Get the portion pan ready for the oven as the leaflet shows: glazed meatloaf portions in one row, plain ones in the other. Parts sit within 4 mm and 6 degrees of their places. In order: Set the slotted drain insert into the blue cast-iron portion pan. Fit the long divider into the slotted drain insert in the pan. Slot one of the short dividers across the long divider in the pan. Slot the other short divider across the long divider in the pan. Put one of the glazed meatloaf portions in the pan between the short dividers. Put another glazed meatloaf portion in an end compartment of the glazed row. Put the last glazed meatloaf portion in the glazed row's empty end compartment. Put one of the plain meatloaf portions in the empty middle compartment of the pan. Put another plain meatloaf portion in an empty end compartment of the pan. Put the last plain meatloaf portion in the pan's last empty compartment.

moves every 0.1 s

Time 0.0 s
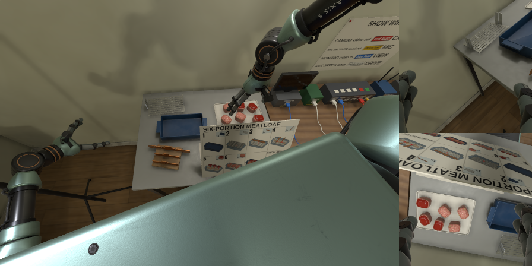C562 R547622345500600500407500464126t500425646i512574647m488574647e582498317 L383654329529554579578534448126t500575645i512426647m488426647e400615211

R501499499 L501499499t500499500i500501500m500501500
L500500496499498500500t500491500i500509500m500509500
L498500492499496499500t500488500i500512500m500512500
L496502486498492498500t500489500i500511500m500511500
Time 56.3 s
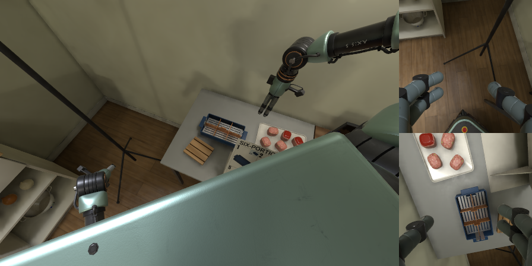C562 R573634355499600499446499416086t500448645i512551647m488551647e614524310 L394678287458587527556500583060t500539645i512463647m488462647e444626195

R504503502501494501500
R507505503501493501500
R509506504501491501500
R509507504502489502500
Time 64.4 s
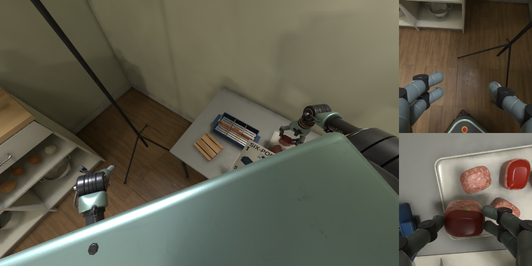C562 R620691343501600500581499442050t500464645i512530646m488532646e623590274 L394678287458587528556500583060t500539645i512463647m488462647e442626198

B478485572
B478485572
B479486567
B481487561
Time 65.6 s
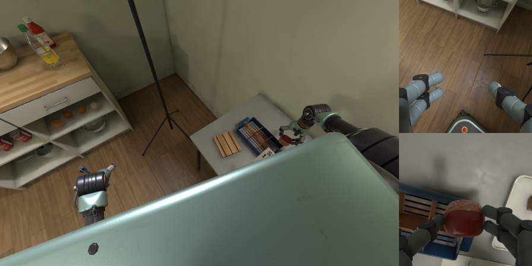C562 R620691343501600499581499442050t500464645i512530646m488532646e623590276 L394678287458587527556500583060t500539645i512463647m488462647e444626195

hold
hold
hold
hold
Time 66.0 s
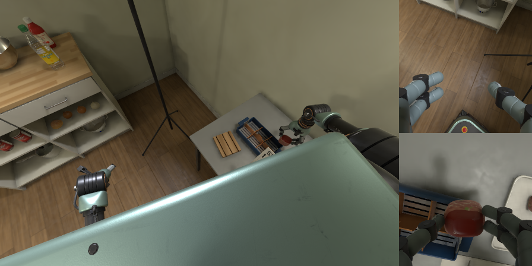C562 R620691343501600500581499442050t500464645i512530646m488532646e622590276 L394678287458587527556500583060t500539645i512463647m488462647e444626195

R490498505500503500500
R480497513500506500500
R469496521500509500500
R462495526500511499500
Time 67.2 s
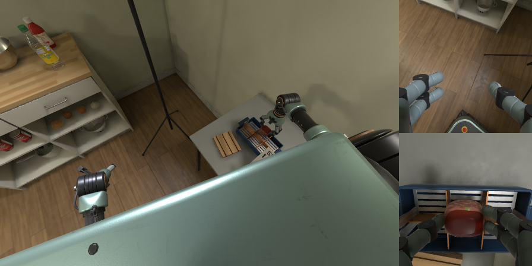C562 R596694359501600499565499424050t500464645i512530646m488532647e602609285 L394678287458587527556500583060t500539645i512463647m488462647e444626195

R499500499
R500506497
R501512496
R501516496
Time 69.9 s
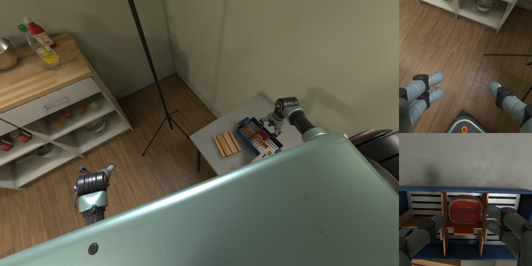C562 R597698358501600500565499424055t500463645i512535647m488536647e601610284 L394678287458587527556500583060t500539645i512463647m488462647e444626195

Rm500500499
R500498498500499500500t500496500i500505500m500504499
R503493496500497501500t500487500i500513500m500512499
R509488492500495501500t500485500i500515500m500515500
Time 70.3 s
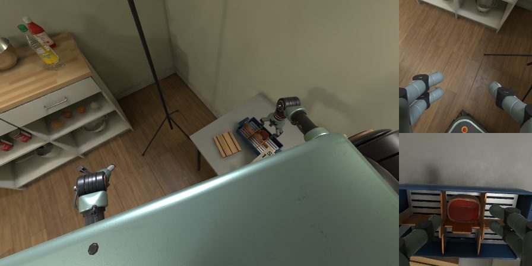C562 R597697358500600499566499425064t500459645i512540647m488540646e603610284 L394678287458587527556500583060t500539645i512463647m488462647e444626195

R520491486500490501500
R528497480500485501500m500506500
R533501476500483501500
R534502475500482501500
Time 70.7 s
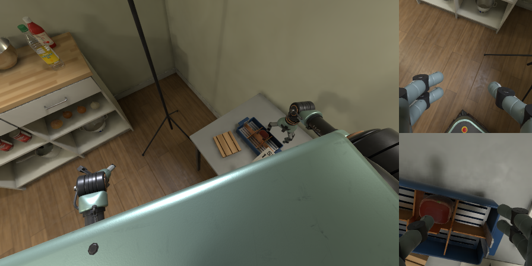C562 R610696349499600499582500442085t500448645i512550647m488551646e612602279 L394678287458587527556500583060t500539645i512463647m488462647e444626195

R533503474500482501500
R532502474501482501500
R532501473501482501500
R532501472500481501500
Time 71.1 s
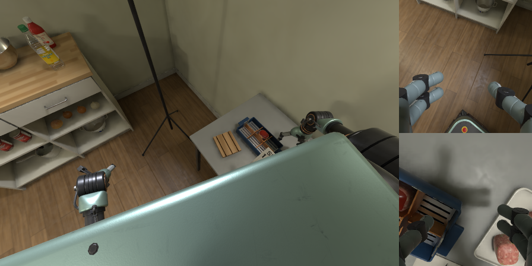C562 R623697339498600500593502464086t500448645i512551647m488551646e621593274 L394678287458587527556500583060t500539645i512463647m488462647e444626195

R531501472500481500500
R531500471500482500500
R531498471500482500500
R530497471501482500500
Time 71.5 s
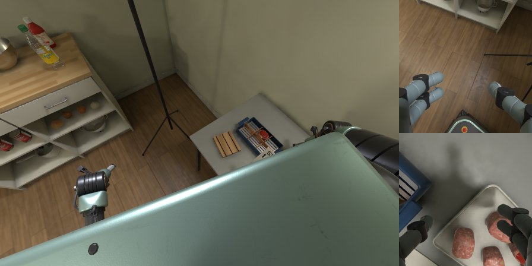C562 R637697327498600499600502491086t500448645i512551647m488551646e627584272 L394678287458587528556500583060t500539645i512463647m488462647e444626195

R529497471501482500500
R528497471500481499500
R528496470500482499500
R528495469500482499500
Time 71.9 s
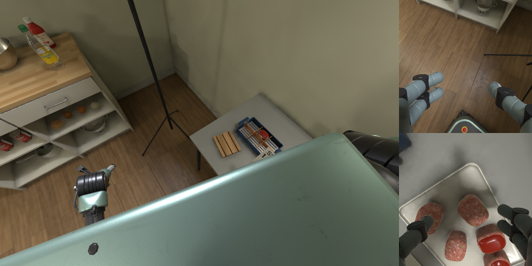C562 R652696313499600499598502522086t500448645i512551647m488551646e630576270 L394678287458587528556500583060t500539645i512463647m488462647e444626195

R527495469501482499500
R526495469501481499500
R523497471500482499500
R520500474500485499500
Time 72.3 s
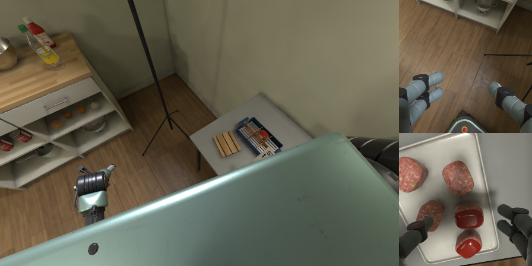C562 R662695302500600500589500545086t500448645i512551647m488551646e632571268 L394678287458587528556500583060t500539645i512463647m488462647e444626196

R512507483501491499500
R505512492
R500509498500499500500
hold
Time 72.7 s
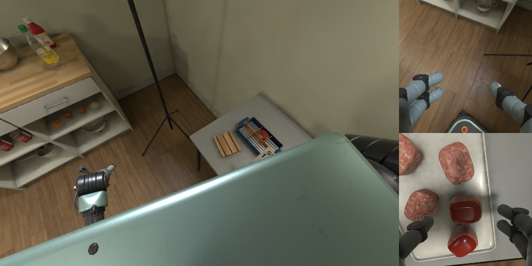C562 R666699298500600501585499552086t500448645i512551647m488551646e630577264 L394678287458587528556500583060t500539645i512463647m488462647e444626196

hold
R499499499
R499500499t500507500i500496500m500495500
R500505499500499499500t500515500i500488500m500488500
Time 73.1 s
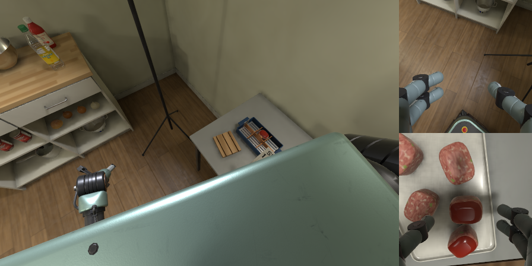C562 R666699298500600501585499552080t500451645i512549647m488549646e630578263 L394678287458587528556500583060t500539645i512463647m488462647e444626196

R501510498500498499500i500488500m500488500
R501515498500498499500t500508500i500488500m500488500
R501517499t500504500i500488500m500488500
R499515499t500504500i500495500m500495500
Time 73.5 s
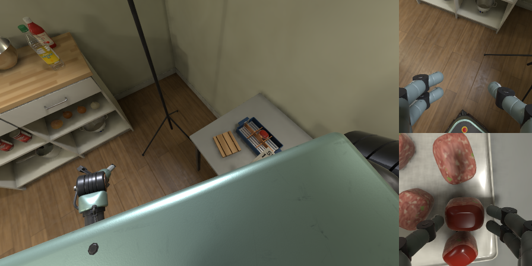C562 R666706297501600501584499554054t500463645i512534647m488534646e626587263 L394678287458587528556500583060t500539645i512463647m488462647e444626196

R499511499t500504500i500495500m500495500
R499505499t500505500i500497500m500499500
Rt500502500m500497500
Rt500504499i500496499m500495499
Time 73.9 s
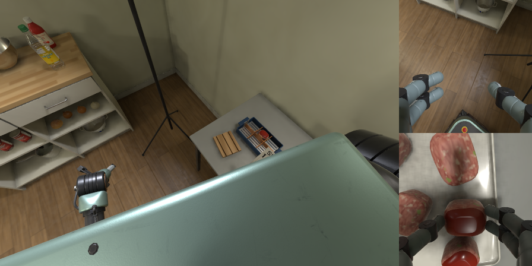C562 R667708297502600501584498554052t500464645i512533647m488534647e624591264 L394678287458587528556500583060t500539645i512463647m488462647e444626196

hold
hold
Rt500504500i500497500m500496500
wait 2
R500490500
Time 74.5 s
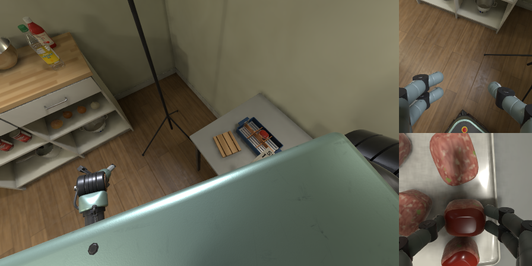C562 R666708297502600500584498554051t500465645i512532647m488533646e624591264 L394678287458587528556500583060t500539645i512463647m488462647e444626196

R499480501
R494473508500504500500
R487471517499508501500
R478476527499512501500
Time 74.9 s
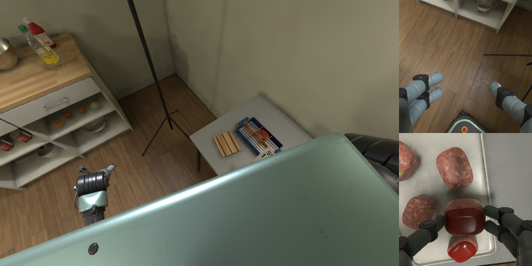C562 R664699301501600500587499549051t500464645i512532647m488532647e630577265 L394677287458587528555500583060t500539645i512463647m488462647e443626196

R472483535499516501500
R470489538499518501500
R469492538500519501500
R468494536500518501500
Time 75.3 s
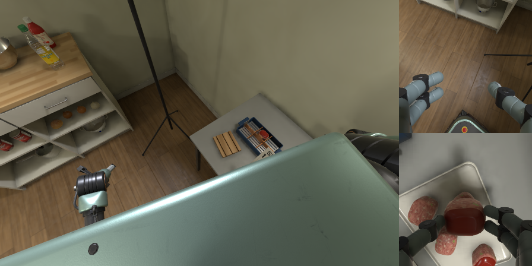C562 R653694315500600499596500529051t500464646i512532647m488532647e631573272 L394678287458587527556500583060t500539645i512463647m488462647e444626195

R467494536500518501500
R467495535500519500500
R465495535500519500500
R465496534500518500500
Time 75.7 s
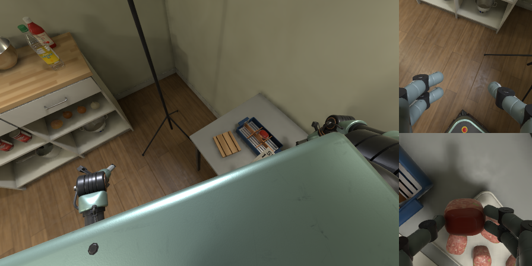C562 R637692333499600498600501498051t500464646i512532647m488532647e628581275 L394678287458587527555500583060t500539645i512463647m488462647e444626195

R464496533500518500500
R463496533501518499500
R464496531501518499500
R463496531500518500500
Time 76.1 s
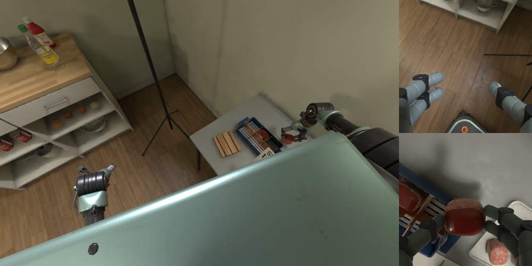C562 R621691347499600499596500471051t500464646i512532647m488532647e620593279 L394678287458587527556500583060t500539645i512463647m488462647e444626195

R462496531500518500500
R462497530501518499500
R461497529501518499500
R460496528500518499500
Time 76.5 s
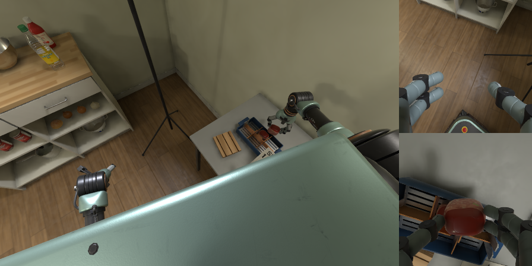C562 R607690359500600499586500449051t500464646i512532647m488532647e607605286 L394678287458587527556500583060t500539645i512463647m488462647e444626195

R460497527500518499500
R460499526501517499500
R465502522501515499500
R477507514500510499500
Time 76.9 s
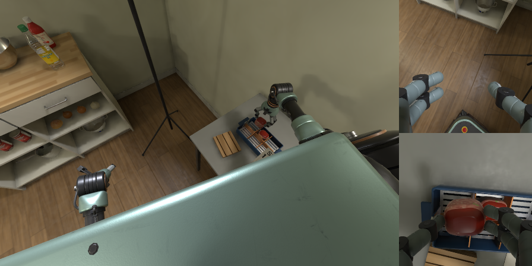C562 R588691372501600499568499427051t500464646i512532647m488532647e592611296 L394678287458587527555500583060t500539645i512463647m488462647e444626195

R489511506500505500500
R496508501
hold
hold
